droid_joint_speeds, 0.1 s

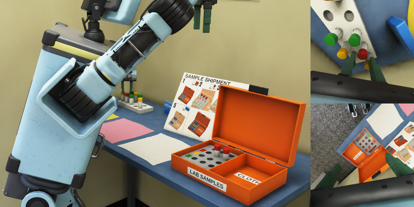R joints 153 9 -89 62 -53 115 -118, 429 -45 534, 0 0 -100, 0 100 0, 110. L joints 81 102 -84 71 90 -63 55, 244 821 97, 3 25 -97, -99 12 0, 35. Torso joints 465. Base. Camera 93 -1263 636, 15 95 -28, 99 -15 2

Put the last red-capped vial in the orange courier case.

[0.00, 0.01, 0.00, 0.01, 0.00, 0.00, 0.00, 0.00, -0.07, -0.05, -0.15, -0.01, 0.06, 0.20, 0.05, 0.69, 0.000, 0.000, 0.000, 0.00]
